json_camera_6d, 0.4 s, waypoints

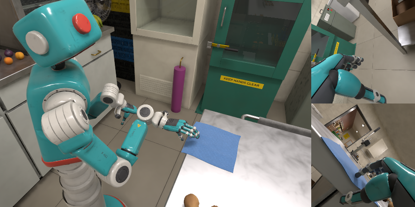R 113 110 665, 63 75 19, 65 -38 -65, 45, tips 13 -4 82, 14 36 83, 3 66 83, -8 68 80, -19 69 68. L -99 75 819, -8 81 58, -93 15 -33, 63, tips 10 8 81, 14 -69 82, 3 -70 83, -8 -70 80, -19 -69 68. Camera 1351, 2 -80 -60
{"right": {"position": [0.113, 0.110, 0.665], "rotation": [0.416, -0.542, 0.730, 0.653, -0.382, -0.655], "gripper": 0.045, "thumb": [0.013, -0.004, 0.082], "index": [0.014, 0.036, 0.083], "middle": [0.003, 0.066, 0.083], "ring": [-0.008, 0.068, 0.080], "little": [-0.019, 0.069, 0.068]}, "left": {"position": [-0.099, 0.075, 0.819], "rotation": [0.354, 0.568, -0.743, -0.932, 0.150, -0.329], "gripper": 0.063, "thumb": [0.010, 0.008, 0.081], "index": [0.014, -0.069, 0.082], "middle": [0.003, -0.070, 0.083], "ring": [-0.008, -0.070, 0.080], "little": [-0.019, -0.069, 0.068]}}

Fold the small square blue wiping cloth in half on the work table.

{"right": {"position": [0.114, 0.111, 0.665], "rotation": [0.418, -0.539, 0.731, 0.645, -0.390, -0.657], "gripper": 0.042, "thumb": [0.013, 0.001, 0.082], "index": [0.014, 0.036, 0.083], "middle": [0.003, 0.066, 0.083], "ring": [-0.008, 0.068, 0.080], "little": [-0.019, 0.069, 0.068]}, "left": {"position": [-0.099, 0.075, 0.819], "rotation": [0.354, 0.568, -0.743, -0.932, 0.149, -0.330], "gripper": 0.063, "thumb": [0.010, 0.008, 0.081], "index": [0.014, -0.069, 0.082], "middle": [0.003, -0.070, 0.083], "ring": [-0.008, -0.070, 0.080], "little": [-0.019, -0.069, 0.068]}}
